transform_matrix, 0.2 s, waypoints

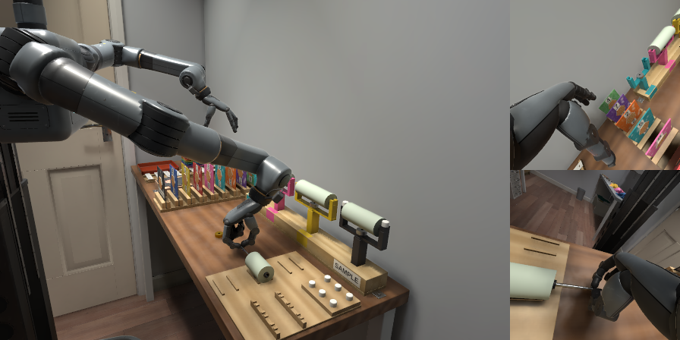R 518 -212 16, 3 -14 -99, -97 23 -6, 0, tips 18 37 107, 24 53 109, 6 45 63, -14 43 56. L 560 291 253, 0 0 -100, -99 12 0, 96, tips 17 13 122, 29 -106 123, 6 -107 125, -18 -107 121. Base. Camera 325 -980 476, 28 92 -29, 96 -28 2
right matrix: -0.238 -0.971 0.027 0.518 -0.963 0.232 -0.140 -0.212 0.129 -0.059 -0.990 0.016; gripper: 0.000; thumb: 0.018 0.037 0.107; index: 0.024 0.053 0.109; middle: 0.006 0.045 0.063; ring: -0.014 0.043 0.056
left matrix: -0.123 -0.992 0.001 0.560 -0.992 0.123 -0.001 0.291 0.001 -0.001 -1.000 0.253; gripper: 0.096; thumb: 0.017 0.013 0.122; index: 0.029 -0.106 0.123; middle: 0.006 -0.107 0.125; ring: -0.018 -0.107 0.121
base: 0.000 0.000 0.000

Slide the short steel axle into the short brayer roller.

right matrix: -0.237 -0.971 0.027 0.522 -0.963 0.231 -0.140 -0.234 0.130 -0.059 -0.990 0.016; thumb: 0.019 0.040 0.106; index: 0.024 0.048 0.106; middle: 0.006 0.044 0.064; ring: -0.013 0.043 0.056
left matrix: -0.123 -0.992 0.001 0.559 -0.992 0.123 -0.001 0.291 0.000 -0.001 -1.000 0.253
